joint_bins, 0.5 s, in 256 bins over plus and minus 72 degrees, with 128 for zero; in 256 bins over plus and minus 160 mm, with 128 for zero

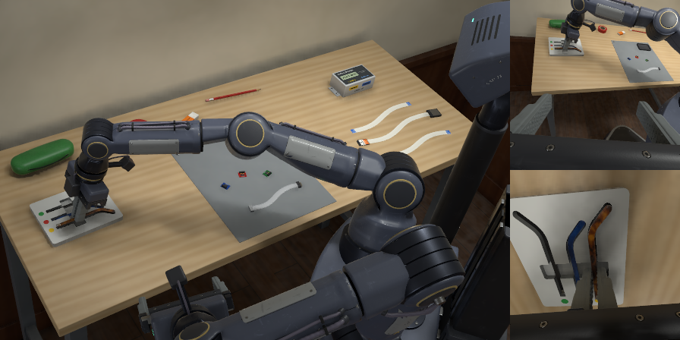R joints -11 84 30 19 -45 74 150, 722 1 29, 19 15 -97, -78 62 -5, 6. L joints 37 -5 -3 100 39 86 81, 369 315 311, 40 -73 -55, -82 -56 15, 110. Torso joints 509. Camera 171 953 1250, 12 -71 -69, -95 -28 12

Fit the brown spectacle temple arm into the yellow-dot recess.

128 130 128 128 128 126 127 0 128 128 128 128 128 128 128 255 128
